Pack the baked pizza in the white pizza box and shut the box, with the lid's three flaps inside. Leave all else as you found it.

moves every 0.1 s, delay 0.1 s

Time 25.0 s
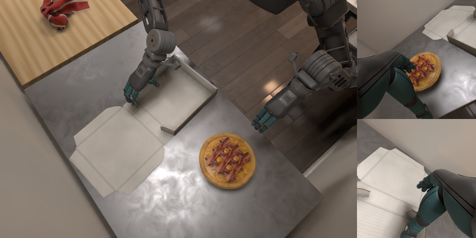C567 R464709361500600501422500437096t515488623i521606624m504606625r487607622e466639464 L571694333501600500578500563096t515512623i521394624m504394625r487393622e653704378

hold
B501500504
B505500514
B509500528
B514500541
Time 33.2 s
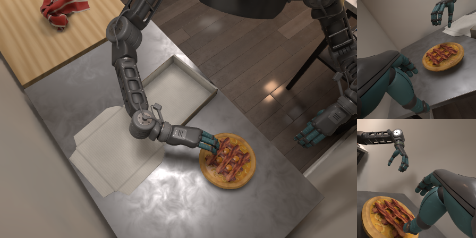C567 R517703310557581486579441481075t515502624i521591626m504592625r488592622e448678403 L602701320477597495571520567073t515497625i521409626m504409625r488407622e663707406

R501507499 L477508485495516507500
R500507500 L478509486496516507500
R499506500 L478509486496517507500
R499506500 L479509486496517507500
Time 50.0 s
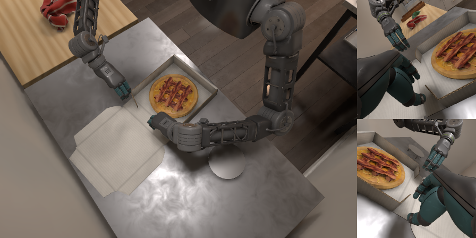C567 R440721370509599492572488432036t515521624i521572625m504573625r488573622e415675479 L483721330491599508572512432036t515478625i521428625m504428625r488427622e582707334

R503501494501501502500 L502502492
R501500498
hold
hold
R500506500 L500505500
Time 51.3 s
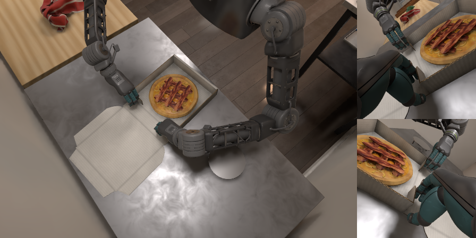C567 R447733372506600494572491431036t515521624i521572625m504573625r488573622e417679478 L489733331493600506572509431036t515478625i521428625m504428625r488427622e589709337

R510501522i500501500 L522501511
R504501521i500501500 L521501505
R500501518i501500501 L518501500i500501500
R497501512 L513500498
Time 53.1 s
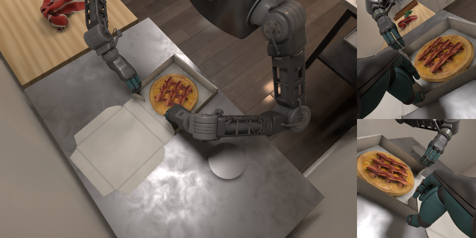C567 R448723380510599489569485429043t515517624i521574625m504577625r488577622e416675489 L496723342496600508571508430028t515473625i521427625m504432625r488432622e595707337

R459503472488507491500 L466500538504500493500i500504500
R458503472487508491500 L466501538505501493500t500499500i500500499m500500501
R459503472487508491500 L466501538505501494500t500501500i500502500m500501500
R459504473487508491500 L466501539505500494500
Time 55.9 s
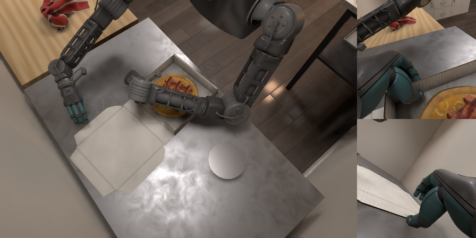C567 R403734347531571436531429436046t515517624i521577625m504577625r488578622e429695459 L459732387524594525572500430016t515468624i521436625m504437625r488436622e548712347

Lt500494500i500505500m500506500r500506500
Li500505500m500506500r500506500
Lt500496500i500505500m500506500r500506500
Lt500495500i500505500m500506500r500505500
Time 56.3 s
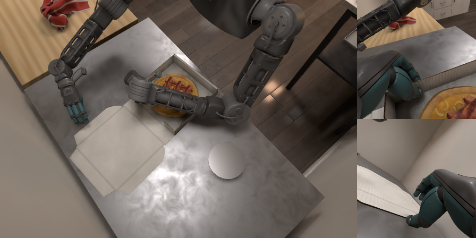C567 R403734347531571437531429436046t515517624i521577625m504577625r488578622e429695459 L459732387524594525572500430004t515462625i521442626m504444626r488444622e548712347

Lt500495500i500505500m500501499r500501499
Lt500497499i500502500m500502499r500502499
Lt501487495i500505497m500505497r500503499
Lt502478490i499511495m501509496r501504498
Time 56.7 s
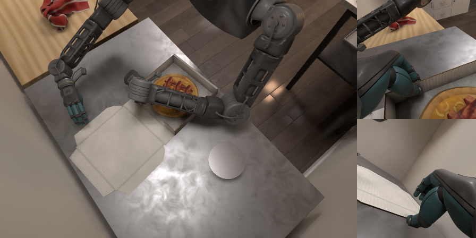C567 R402733347531571436531429436046t515517624i521577625m504577625r488578622e429695460 L459732387524594525572500430000t515461625i521446626m504446626r487446622e548712347

Lt503471486i499515493m501510495r501506498
L501498500t503472487m501510495
R500501499 L500495500r501505498
R502502498 L500489500r501506497
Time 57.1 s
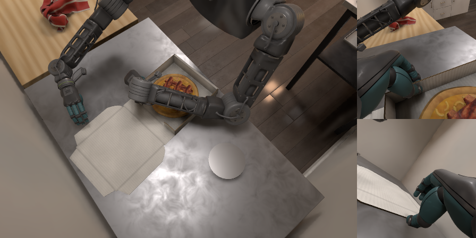C567 R402734347531571437531429436046t515517624i521577625m504577625r488578622e429695460 L459732387524594524572500430000t515459624i522447625m505447626r487447622e548712347

R503502497 L500484500
R507501493 L499484500
R512501489 L499487500
R515498487498500501500t500503500i500499500m500499500r500497500
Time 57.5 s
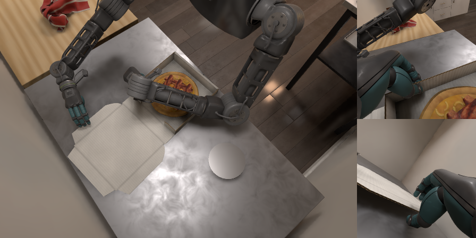C567 R405734344531571436531429436046t515517624i521577625m504577625r488578622e429695458 L459727387524594524571500430000t515460624i522448625m505447626r488447622e547711346

R514495490494500502500t501512498i500494499m500496499 L500501500
R511490496490500504500t500505500i500495500m500495500r500495500 L500507500
R508485502487499505500t500499500i500500501m500499500r500495500 L500509500
R506480507485499506500t500505500i500498500m500499500 L500509500t504472486r501504498
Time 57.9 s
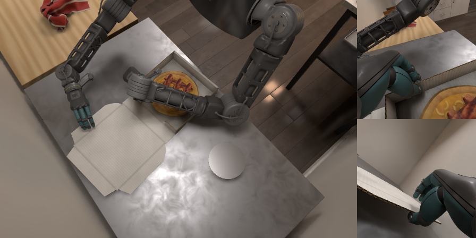C567 R410731341528565429534425444035t515523623i521572625m504573625r488573622e432698459 L459727387524594525571500430000t515460624i522448625m505447626r488447622e547711346

R506478510483499507500t501516497i500492499m500497499 L500507500
R506477512483498507500t502522494i500488497m500495498 L500505500
R507478512483498507500t500495501i500501500m500499500r500502500 L500504500
R508478512483498508500t500489503i500499501m500497501r500494500 L500503499
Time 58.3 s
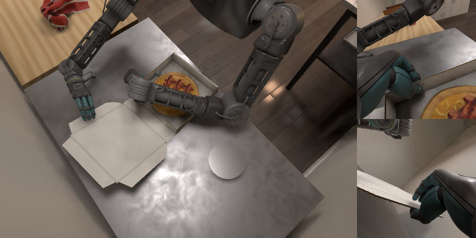C567 R413721345524549416544417465016t516536621i521564624m504570624r488571622e434702465 L459730387524594525572500430000t516459624i523447625m505447626r488447621e548712347

R509481512484498508500 L500503499
R508484513484498509500m500496501
R509486513484498509500t500502500i500501500m500498500r500497500 L500502500
R510488513485497509500t501510498i500498499r500498500
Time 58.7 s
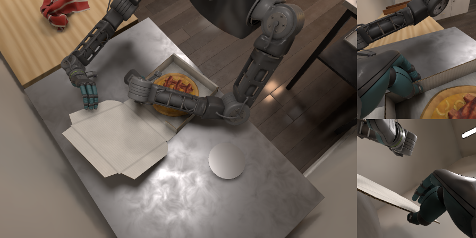C567 R416712350521530407556418487030t515521625i521565625m504567625r488565622e437706469 L459731387524594525571500430000t516459624i523447625m505447626r488447621e548712347

R510489513486497510500t502520495i500493498m500497498 L500501500
R507491511487498509500t502522494i500491497m500496498 L500501500t501485495i498507497m500505498r500502499
R505495509490498506500t503523492i499489497m500495498 L500501500t500499500i500500501m500501500r500501500
R503498506493498504500t502516494 Lt500502500i500498500m500498500r500498500
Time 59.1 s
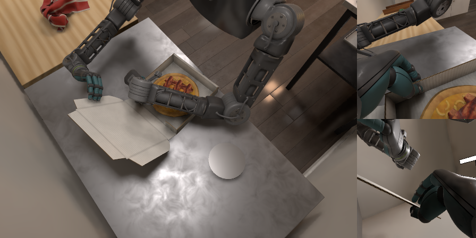C567 R420707355521513403567426505007t516539621i521558623m504564624r488563622e439709471 L459732387524594525572500430000t516460625i522447625m505447626r488447621e548712347

R501500504495499503500t501513495i500491498m500495499r500497500 Lt500504500i501496500m500496500r500496500
R500501503496499502500t502513495i500490497m500495499r500496500 Lt500510499i501487500m500489500r500489500
R499501503497499502500t502514494i500489496m500495499r500496500 Lt499515499i500484499m500485499r500485500
R499501503497499502500t502516494i499488496r500496500 Lt499511500i499489500
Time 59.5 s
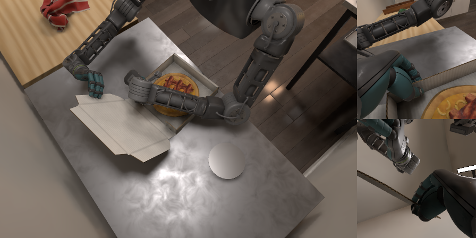C567 R420707357523507403569429512002t516541621i521557623m504559623r488560622e440709470 L459732387524594525572500430013t516467624i523438626m505439626r488439622e548712347

R500501502 Li498496500m499494499
R500500501499500501500t502517493i499488496m500496500r500497499
Rt502518492i500487495r500495498
Ri500486495
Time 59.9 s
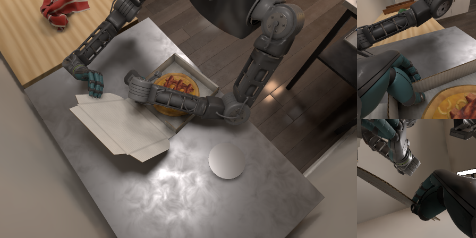C567 R420707357524504403571431514000t516541621i520556624m504558623r488558622e440709470 L459732387524594525572500430030t515476624i521431625m504430625r488430622e548712347

Rt502520492m501496499r500497499
Rt502520491i499486494
Rt502521491i499486494m500496499 L500497500t500510500i500490500m500490501r500490500
L500492500
L500483499m500492500
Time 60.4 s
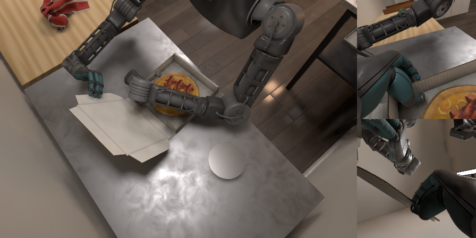C567 R420707357524504403571431514000t516541622i521555624m504557624r487556621e440709470 L459732387524594525572500430034t515477625i521429626m504428625r488428622e548712347

Rt502522490i499485494m500495498 L499474497500499501500
L497470493499495502500
L495472488497490503500
L494476483496487503500
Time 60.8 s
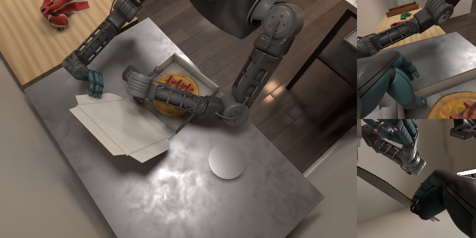C567 R420707357524504403571431514000t516541622i521555625m504556624r487556621e440709470 L458722385522594525574501433050t515485625i521421626m504420625r488420622e547710345

L493479479496484504500
Rr500499500 L492480478496483505500
L491480479496483506500
L490480479496483506500
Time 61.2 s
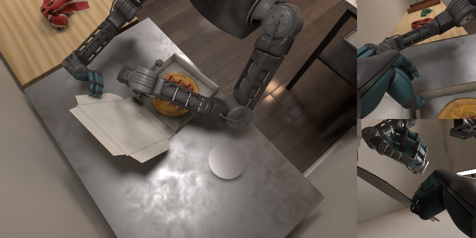C567 R420707357524504403571431514000t516541622i521555625m504556624r487556621e440709470 L455712377510597523587502451050t515486625i521421626m504420625r488420622e548708341

L491481479496483505500
L490481480496483505500
L489481480495482505500
L489481480495482505500
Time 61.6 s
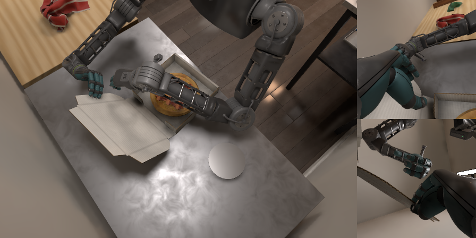C567 R420707357524504403571431514000t516541622i521555625m504556624r487556622e440709470 L450704368497598518596508475050t515486625i521421626m504420625r488420622e549707339

L489481480496483505500
Rt502523489i499484493 L489481480496483505500e493498501
L488482480495483505500
L487482480495483505500
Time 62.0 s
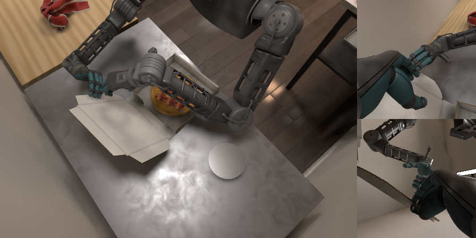C567 R420707357524504403571431514000t516541622i522555625m504556624r487556622e440709470 L444695359485598509599515500050t515486625i521421626m504420625r488420622e547705338

L487482480495483505500
Rr500500501 L487482480495483506500
L487482480496483506500
L486482480496483505500e487488496
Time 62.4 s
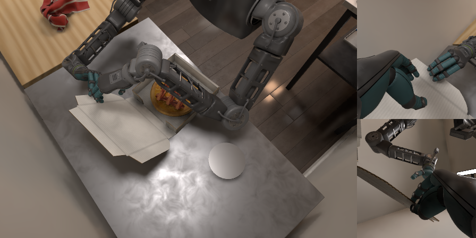C567 R420707357523504403571431514000t517541622i524554625m504556624r487556622e440709470 L438687350476597497594524524050t515486625i521421626m504420625r488420622e542703338

Ri496484492r500498500 L485482480495483505500e487481489
L485482480495482505500e486481491
L485483479496482505500e486479491
Rr501497499 L485483480496483505500e486478491
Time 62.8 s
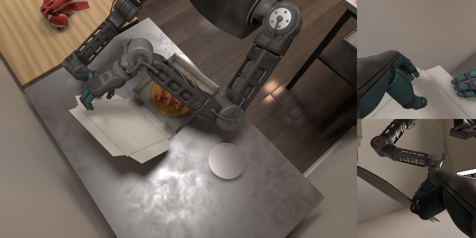C567 R420708357524504403571431514000t516541622i519555624m504556624r487556623e440709470 L432679340471594484582533546050t515486625i521421626m504420625r488420622e536696335

L485483480495484505500e486475490
L487485483496487504500e487477492
L491489487497490503500e490485497
L495495493499494502500
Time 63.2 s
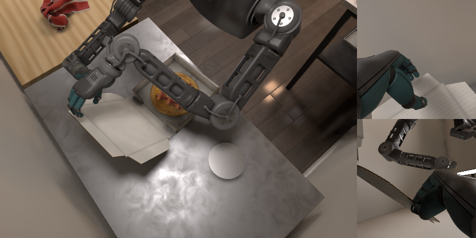C567 R420707357524504403571431514000t515541622i518554624m504556624r487555623e440709470 L425672332469591471567542562050t515486625i521421626m504420625r488420622e530686332

L498498498
hold
Rm501497499r500499500
hold
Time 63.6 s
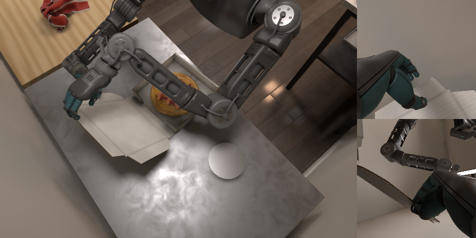C567 R420707357524504403571431514000t515541622i518554624m504556624r488555623e440709470 L424670330469590469562544565050t515486625i521421626m504420625r488420622e528684332

L498503499
L496507495
L493513491500500499500
L491520488
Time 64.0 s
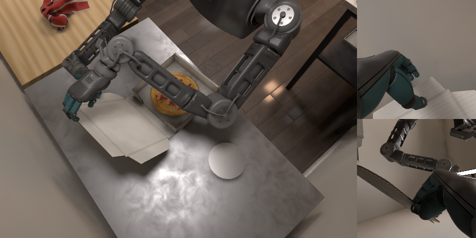C567 R420707357524504403571431514000t515541622i518554624m504556624r487556623e440709470 L423672328469590469563544565050t515486625i521421626m504420625r488420622e529684332

L494523491500499500500
L500522498498499502500
L505518504495500505500
L507513507492500507500
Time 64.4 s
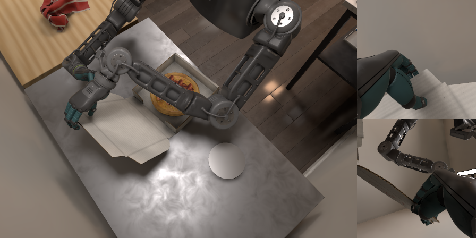C567 R420707357524504403571431514000t515541622i518554624m504556624r487556623e440709470 L421681326469589467562546564050t515486625i521421626m504420625r488420622e531688333

L507507507490500509500e516511497
Rt503524488r499500500 L506503507489500510500e516509496
L506503506488500511500e515509498
L505503505488500512500i500505500r499503500
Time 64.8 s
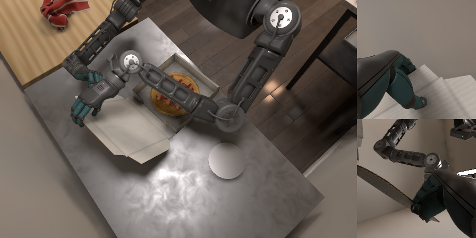C567 R420708357524505403571431514000t515541622i518554624m505556624r487556623e440709470 L423683328457578454554563556051t515485624i521417626m504420625r488418622e537693332

L505504506488500511500t500502500
L506504506488500511500i499506499r500504500
L508505509489500510500i499506499
L510506511490500509500t501504500i499506499r500504499
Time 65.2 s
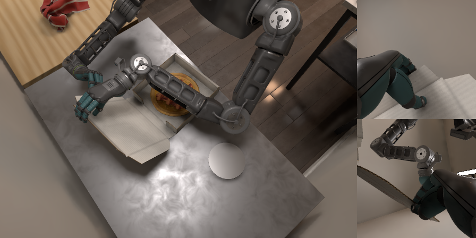C567 R420708357524504403571431514000t516541622i518554624m505556624r486556623e440709470 L425682330445561443542579544049t515483624i521418625m504420625r487419622e543697332

L511508513492499508500i500507500e511507501
L512512514493500506500t500501500r500504499
L511515512494500505500t500499500i500507500
L509518510495500505500i500506500
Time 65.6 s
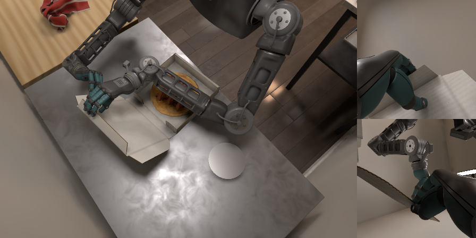C567 R420708357524504403571431514000t515541622i518554624m505556624r486556623e440709470 L430685335439547437533588534052t515487624i521420625m504419625r487419621e548700332

L506518507496499504500m500502500r500504500
L504515504497499503500
L502509503498500502500
L501506501r501502500
